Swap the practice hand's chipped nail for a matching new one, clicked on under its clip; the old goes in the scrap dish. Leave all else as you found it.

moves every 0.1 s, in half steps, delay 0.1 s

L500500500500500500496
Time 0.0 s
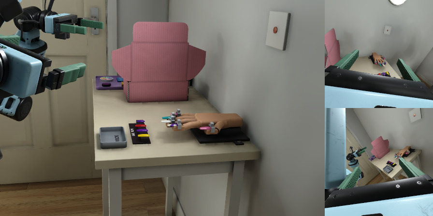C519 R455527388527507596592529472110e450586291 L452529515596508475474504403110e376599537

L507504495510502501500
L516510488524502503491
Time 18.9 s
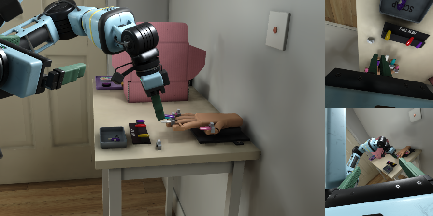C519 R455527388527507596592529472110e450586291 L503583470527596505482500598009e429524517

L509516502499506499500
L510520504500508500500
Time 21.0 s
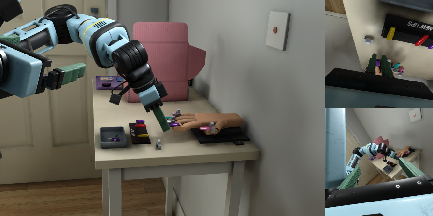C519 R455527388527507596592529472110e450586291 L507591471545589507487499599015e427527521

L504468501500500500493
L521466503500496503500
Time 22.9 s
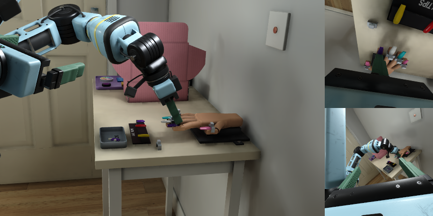C519 R454527388527507596592529472110e450586291 L515587472543590508482500598000e431527516

hold
hold
L501518501
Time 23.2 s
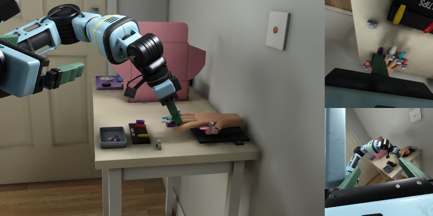C519 R454527388527507596592529472110e450586291 L515587472543590508482500598000e431527516

L501500501
L500482500
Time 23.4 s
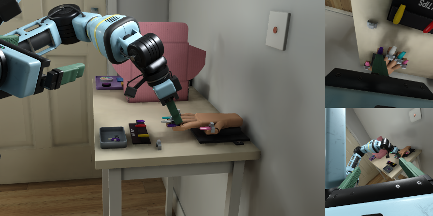C519 R455527388527507596592529472110e450586291 L515587472542591508482500598000e432527516

L500468500
L500474500
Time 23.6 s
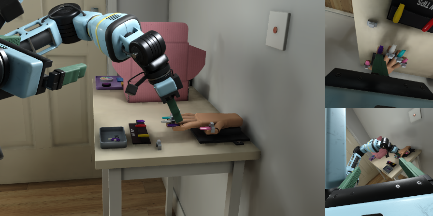C519 R455527388527507596592529472110e450586291 L515583472542591508482500598000e431525515

L500492500
hold
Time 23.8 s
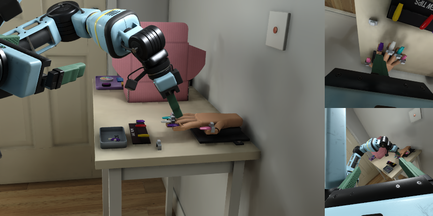C519 R455527388527507596592529472110e450586291 L515582472541591507482500598000e431525515

hold
hold
L485504487500500500510
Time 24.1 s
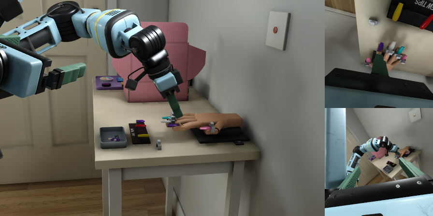C519 R455527388527507596592529472110e450586291 L515582472541591507482500598000e431525515

L468510473500500500513
L450516460e494496503
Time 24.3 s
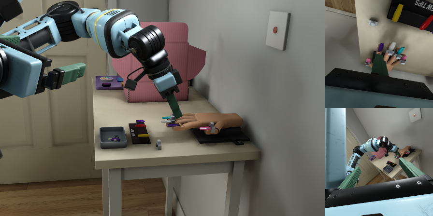C519 R455527388527507596592529472110e450586291 L513583470541591507482500598010e430524515

L443522453500500500505e496496502
L453528460e501500499
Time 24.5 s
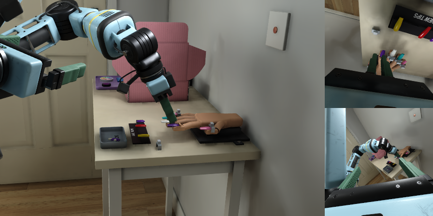C519 R455527388527507596592529472110e450586291 L507585466542591507482500598018e430524516

L470530473
L487520488
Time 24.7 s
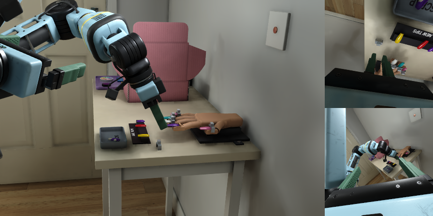C519 R455527388527507596592529472110e450586291 L503588462542591508482500598018e430524516

hold
hold
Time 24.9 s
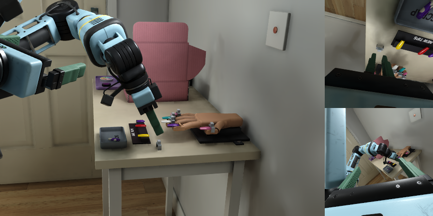C519 R455527388527507596592529472110e450586291 L502590461542591508482500598018e430524516

L500500500
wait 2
L507518501500498500500
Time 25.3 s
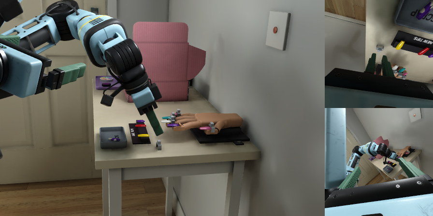C519 R455527388527507596592529472110e450586291 L502590461542591507482500598018e430524516

L514534502500496500500
L511538502
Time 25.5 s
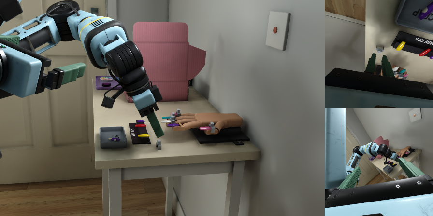C519 R455527388527507596592529472110e450586291 L503593461541591508481500598018e432525515

L504532501e513526501
L501518499e507520504
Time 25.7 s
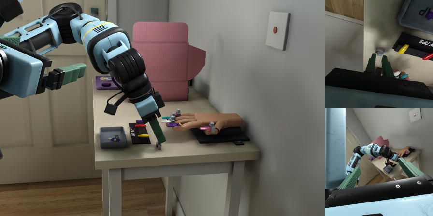C519 R455527388527507596592529472110e450586291 L504597461541591508480500598018e433528515

Le502510504
L500506500500500500482
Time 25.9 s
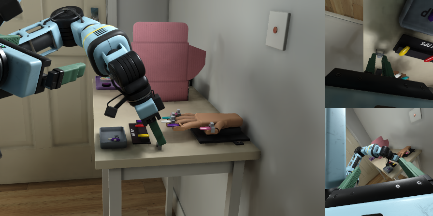C519 R455527388527507596592529472110e450586291 L504597461542591508480500598018e433529515

hold
hold
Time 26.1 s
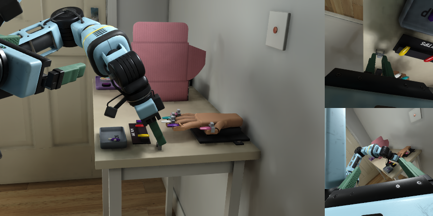C519 R455527388527507596592529472110e450586291 L504597461542590508480500598011e433529515

hold
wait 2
L500492500
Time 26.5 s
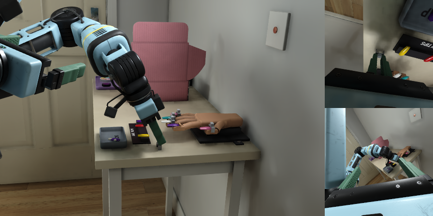C519 R455527388527507596592529472110e450586291 L504597461542590508480500598011e433529515

L501476501
L504454504
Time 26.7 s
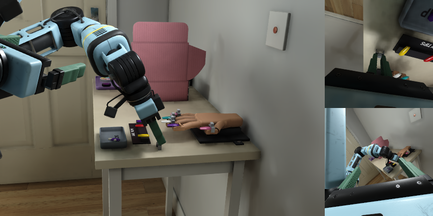C519 R455527388527507596592529472110e450586291 L504596461542591508480500598011e433528515

L508444510
L518450519500502500500
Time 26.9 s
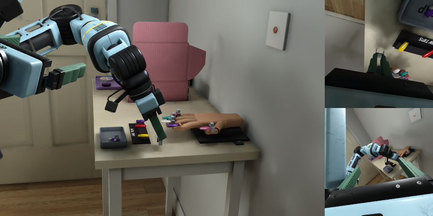C519 R455527388527507596592529472110e450586291 L504590462542591508480500598011e431525515

L530462527
L537474534
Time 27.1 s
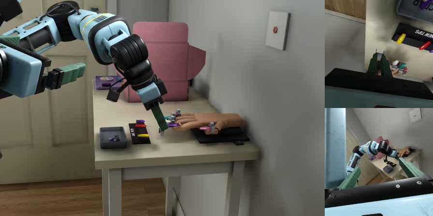C519 R455527388527507596592529472110e450586291 L507585464542591508481500598011e430524515

L538482535
L533488532e503510503
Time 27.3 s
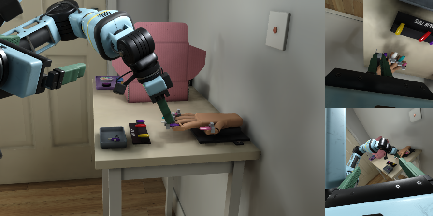C519 R455527388527507596592529472110e450586291 L511583468542591508481500598011e431524515

L525492523501502499500e504510501
L513496512
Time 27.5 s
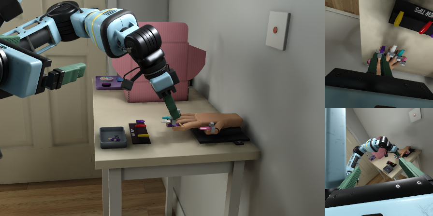C519 R455527388527507596592529472110e450586291 L514581471542591508481500598011e431526516

hold
hold
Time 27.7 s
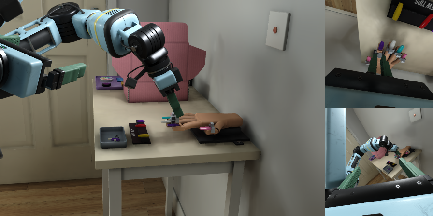C519 R455527388527507596592529472110e450586291 L515581472542590508482500598011e431526516

L500500500
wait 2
L501508499509500502500
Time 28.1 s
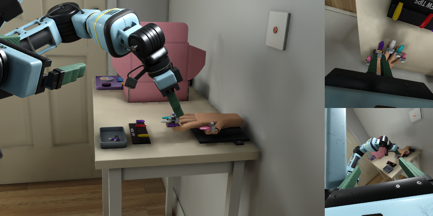C519 R455527388527507596592529472110e450586291 L515581472542590508482500598011e431526516

L503518497519500503500
L501518499514498502500
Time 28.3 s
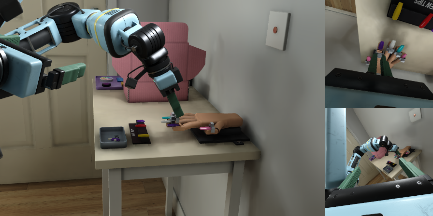C519 R455527388527507596592529472110e450586291 L516582472541590512482496598011e433525513

L500512500
L499508501
